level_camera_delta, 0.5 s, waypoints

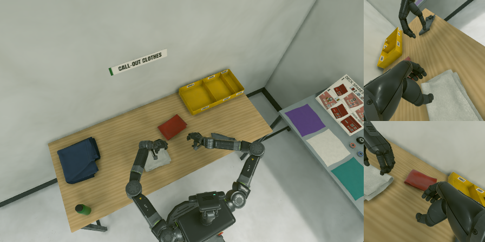R 130 1598 661, -25 97 -3, -53 -11 84, 44, tips 15 17 124, 21 76 125, 4 76 126, -13 76 121, -27 78 109. L -93 1631 607, -1 100 -1, -85 -2 -53, 52, tips 15 -13 125, 21 -80 125, 4 -80 125, -13 -81 122, -28 -83 109. Base. Camera 1736, 3 88 47, 100 -4 0

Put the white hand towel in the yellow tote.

R500500500500500500500t500500500i500499500m500500500r500500500l500500500 L360535426509507484503t500501500i500498500m500499500r500498500l500498500 B500500500
